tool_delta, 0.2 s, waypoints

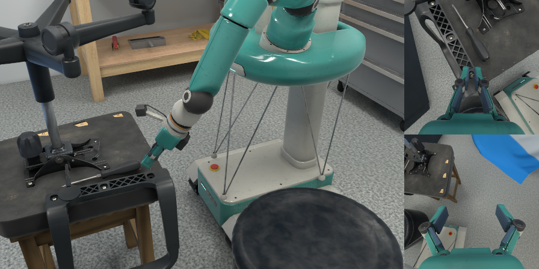R -280 377 1518, -55 75 -36, -56 -1 83, 96. L -148 634 882, -57 82 11, 18 -1 98, 11. Camera 1284, -1 53 85, 100 1 0

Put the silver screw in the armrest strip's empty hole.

R500500500 L493497508501500500489
